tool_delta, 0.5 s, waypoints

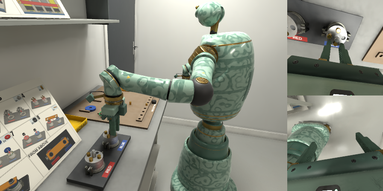R 357 564 1418, 0 100 0, 22 0 97, 110. L -99 399 595, 0 100 1, 26 -1 97, 23. Base. Camera 1331, 1 39 92, 100 -3 0

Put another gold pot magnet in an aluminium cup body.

R500500500500500500500 L491585471500500526506 B500499500
